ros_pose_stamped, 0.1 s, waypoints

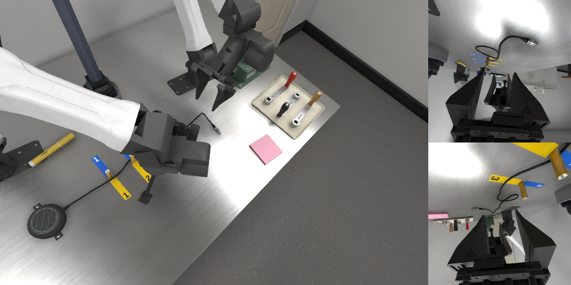R 273 59 76, -47 55 -69, -77 -64 2, 61. L 207 219 87, 18 -72 -67, 97 22 3, 57. Camera 504 -103 648, -28 40 -87, 61 78 16
right_pose: {position: {x: 0.2727, y: 0.0587, z: 0.0756}, orientation: {x: -0.830, y: 0.394, z: 0.360, w: 0.161}}
right_gripper: {position: 0.0614}
left_pose: {position: {x: 0.2071, y: 0.2190, z: 0.0870}, orientation: {x: 0.576, y: 0.709, z: -0.242, w: 0.327}}
left_gripper: {position: 0.0569}

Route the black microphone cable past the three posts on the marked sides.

right_pose: {position: {x: 0.3032, y: 0.0163, z: 0.1333}, orientation: {x: -0.791, y: 0.465, z: 0.346, w: 0.197}}
right_gripper: {position: 0.0734}
left_pose: {position: {x: 0.2165, y: 0.2311, z: 0.1358}, orientation: {x: 0.512, y: 0.753, z: -0.222, w: 0.349}}
left_gripper: {position: 0.0729}
